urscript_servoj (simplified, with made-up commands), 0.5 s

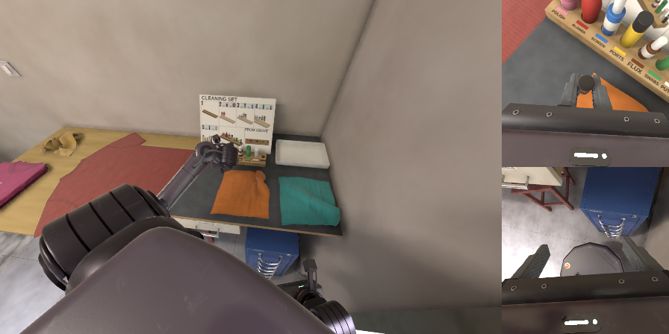R joints -43 2 -21 131 -36 -65 5, 243 26 46, 20 52 -83, 73 -65 -22, 110. L joints -7 34 16 110 -57 -87 -66, 444 484 102, 27 56 -78, 89 -45 -1, 19. Torso joints 841. Base. Head 38 48. Camera 114 51 670, 52 41 -75, 62 -79 0
right: servoj([-0.7441, 0.0280, -0.3601, 2.2925, -0.6274, -1.1366, 0.0956])
right: rq_move(0)
left: servoj([-0.1182, 0.5854, 0.2766, 1.9179, -1.0035, -1.5245, -1.1535])
left: rq_move(212)
set_torso([0.841])
set_base([0.000, 0.000, 0.0000])
set_head([0.6667, 0.8407])

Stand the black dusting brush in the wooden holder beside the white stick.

right: servoj([-0.7455, 0.0293, -0.3604, 2.2936, -0.6266, -1.1353, 0.0955])
left: servoj([0.2642, 0.6808, -0.1151, 1.6606, -0.9191, -1.3952, -1.2267])
left: rq_move(225)
set_base([0.000, 0.000, -0.0001])
